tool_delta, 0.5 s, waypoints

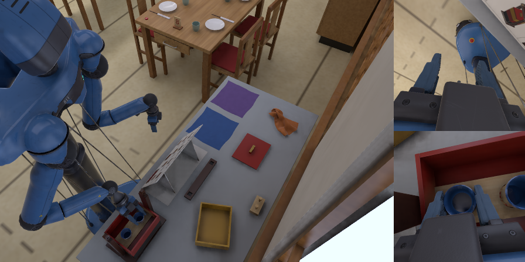R -288 1398 459, 54 76 -36, -56 0 -83, 50. L -247 1341 986, 0 100 0, -6 0 -100, 60. Base. Camera 1531, 0 82 58, 100 0 0

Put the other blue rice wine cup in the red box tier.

R498500502500500500497 L500500500 B500500500
